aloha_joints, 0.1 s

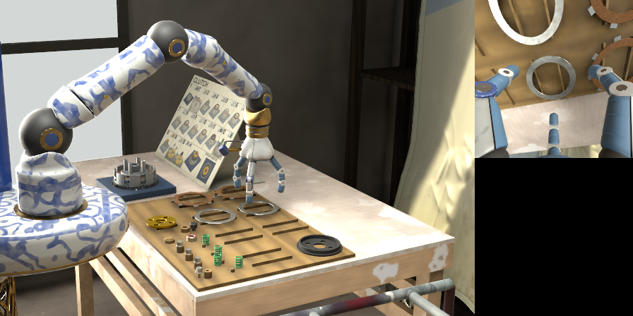R joints -14 51 14 77 -13 53 -32, 580 216 67, 0 0 -100, 46 89 0, 119, tips 0 -68 147, 58 34 147, -58 34 147. Torso joints 531. Base. Camera 144 -1590 708, 20 94 -29, 98 -21 1
[-0.248, 0.898, 0.237, 1.338, -0.226, 0.932, -0.559, 0.84, 0.000, -0.068, 0.147, 0.058, 0.034, 0.147, -0.058, 0.034, 0.147, 0.531, 0.000, 0.000, 0.000]

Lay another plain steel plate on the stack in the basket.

[-0.242, 0.924, 0.231, 1.330, -0.232, 0.910, -0.567, 0.84, 0.000, -0.067, 0.147, 0.059, 0.034, 0.147, -0.059, 0.034, 0.147, 0.531, 0.000, 0.000, 0.000]
